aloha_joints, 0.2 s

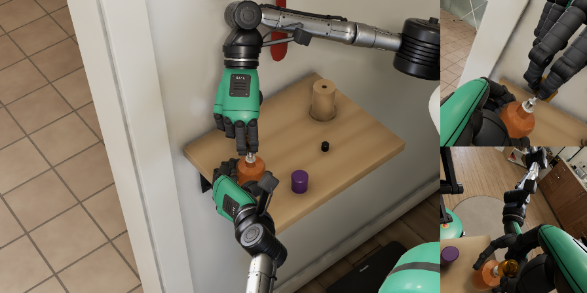R joints 82 20 -58 70 103 -97 -69, 501 -38 123, -1 3 -100, -49 87 3, 22, tips 15 23 124, 24 61 125, 6 60 126, -10 42 56, -22 42 51. L joints 49 47 -70 115 -2 -28 135, 503 -40 39, 19 -90 -40, -98 -20 -2, 44, tips 15 -14 124, 21 -72 126, 4 -74 126, -12 -74 122, -27 -89 110. Torso joints 229. Camera -20 659 1083, 43 -51 -74, -80 -59 -6
[0.855, 0.820, -1.217, 2.009, -0.034, -0.486, 2.364, 0.46, 0.015, -0.014, 0.124, 0.021, -0.072, 0.126, 0.004, -0.074, 0.126, -0.012, -0.074, 0.122, -0.027, -0.089, 0.110, 1.424, 0.352, -1.015, 1.229, 1.800, -1.699, -1.202, 0.23, 0.015, 0.023, 0.124, 0.024, 0.061, 0.125, 0.006, 0.060, 0.126, -0.010, 0.042, 0.056, -0.022, 0.042, 0.051, 0.229]

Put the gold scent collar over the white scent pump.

[0.852, 0.817, -1.218, 2.001, -0.029, -0.485, 2.368, 0.31, 0.014, -0.043, 0.118, 0.021, -0.056, 0.122, 0.004, -0.063, 0.122, -0.011, -0.068, 0.121, -0.032, -0.089, 0.110, 1.425, 0.350, -1.015, 1.224, 1.800, -1.700, -1.203, 0.08, 0.017, 0.039, 0.121, 0.023, 0.054, 0.123, 0.006, 0.052, 0.122, -0.011, 0.042, 0.056, -0.022, 0.042, 0.050, 0.229]
